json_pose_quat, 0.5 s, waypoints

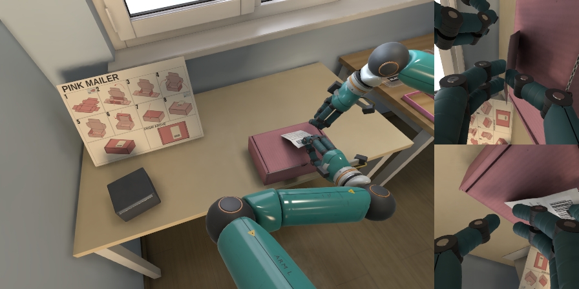R 642 -28 150, 25 29 -92, -77 64 0, 14, tips 0 -16 145, 12 15 146, -12 15 146. L 571 33 133, 95 2 -32, -32 -1 -95, 0, tips 0 5 145, 12 -7 147, -12 -8 146. Base. Camera 239 351 657, 62 -9 -78, -24 -97 -8
{"right": {"position": [0.642, -0.028, 0.150], "rotation": [0.178, -0.416, 0.888, 0.083], "gripper": 0.014, "thumb": [0.000, -0.016, 0.145], "index": [0.012, 0.015, 0.146], "middle": [-0.012, 0.015, 0.146]}, "left": {"position": [0.571, 0.033, 0.133], "rotation": [0.417, -0.579, 0.569, -0.410], "gripper": 0.000, "thumb": [0.000, 0.005, 0.145], "index": [0.012, -0.007, 0.147], "middle": [-0.012, -0.008, 0.146]}, "base": [0.000, 0.000, 0.000]}

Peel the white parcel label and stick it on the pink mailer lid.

{"right": {"position": [0.649, 0.026, 0.110], "rotation": [0.181, -0.415, 0.888, 0.082], "gripper": 0.013, "index": [0.012, 0.014, 0.146], "middle": [-0.012, 0.014, 0.146]}, "left": {"position": [0.570, 0.031, 0.117], "rotation": [0.418, -0.577, 0.569, -0.412], "thumb": [0.000, -0.004, 0.141], "index": [0.012, 0.003, 0.143], "middle": [-0.012, 0.002, 0.142]}, "base": [0.000, 0.001, 0.000]}
